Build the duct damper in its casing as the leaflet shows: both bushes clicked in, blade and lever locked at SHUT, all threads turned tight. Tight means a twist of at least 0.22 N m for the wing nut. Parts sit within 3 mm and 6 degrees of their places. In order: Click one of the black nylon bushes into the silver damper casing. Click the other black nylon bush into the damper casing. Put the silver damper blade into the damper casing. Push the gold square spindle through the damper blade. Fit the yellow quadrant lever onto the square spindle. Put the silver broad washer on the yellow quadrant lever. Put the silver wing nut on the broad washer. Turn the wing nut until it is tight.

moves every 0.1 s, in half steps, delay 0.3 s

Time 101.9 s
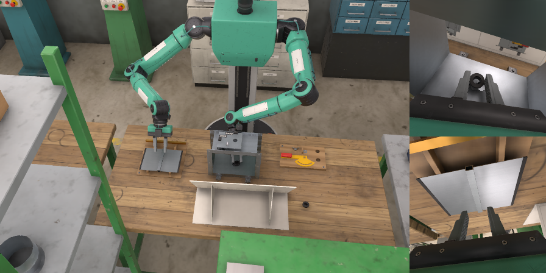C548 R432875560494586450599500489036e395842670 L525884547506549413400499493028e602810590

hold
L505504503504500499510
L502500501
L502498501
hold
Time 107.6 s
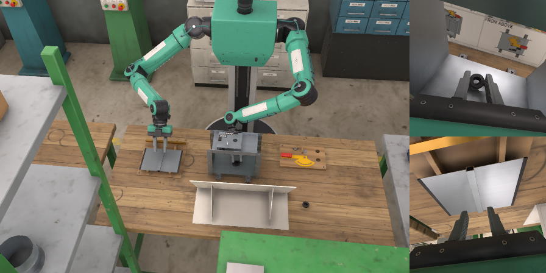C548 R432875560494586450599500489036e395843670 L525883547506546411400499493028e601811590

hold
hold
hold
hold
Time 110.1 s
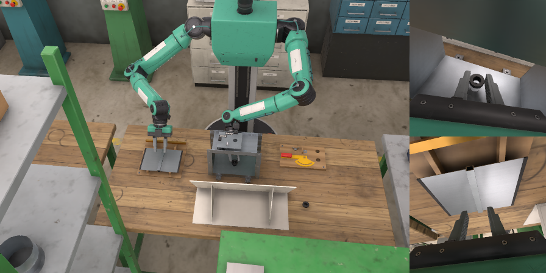C548 R432875560494587450599500489036e395843670 L522881547507547412400500493028e599810590

L503500503
L503502505
L503504505
L503506505
hold
L502502501
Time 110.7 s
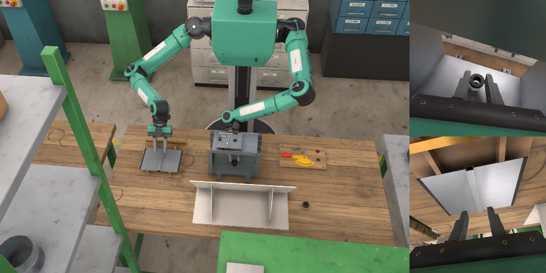C548 R432875560494587450599500489036e395843670 L522882547507547412400500493028e599810590

hold
hold
hold
L500498502
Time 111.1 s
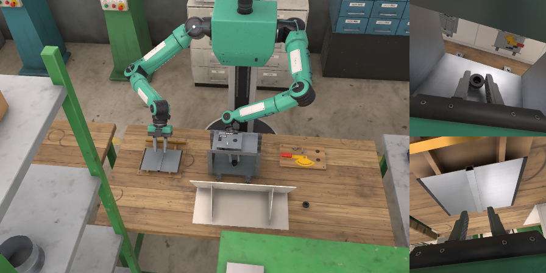C548 R432875560494587450599500489036e395843670 L522883548507547412400500493028e599811590

L499498502
hold
hold
hold
hold
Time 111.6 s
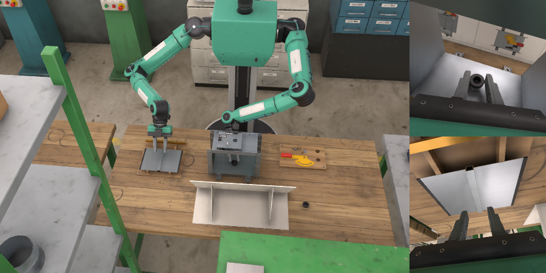C548 R432875560494587450599500489036e395843670 L522883548507547412400500493028e598811590

L504498501
hold
hold
hold
L501498504
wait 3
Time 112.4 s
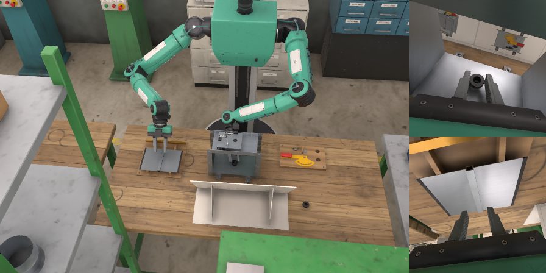C548 R432875560494587450599500489036e395843670 L522883548507547412400500493028e598811590

hold
L502502501
L502504501
hold
L500502502
hold
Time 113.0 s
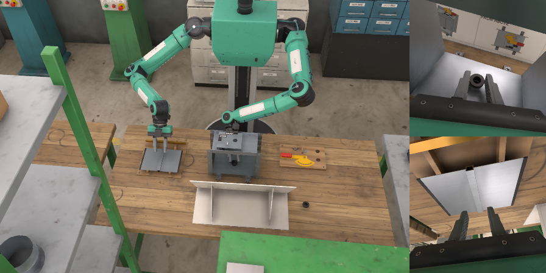C548 R432875560494587450599500489036e395843670 L522884548507547412400500493028e598812590

hold
hold
L500500502
L500502502
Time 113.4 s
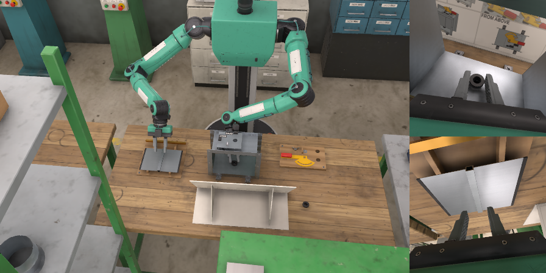C548 R432875560494587450599500489036e395843670 L522884548507547412400500493028e598812590

L502506501
L502508501
L500510502
L500514502
L500518502e494508501
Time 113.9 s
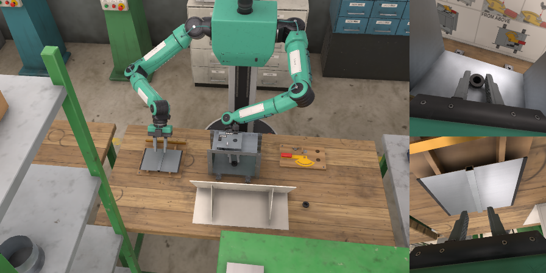C548 R432875560494587450599500489036e395843670 L522885548507547412400500493028e598813590

L502522501e494508501
L500522502e494508501
hold
hold
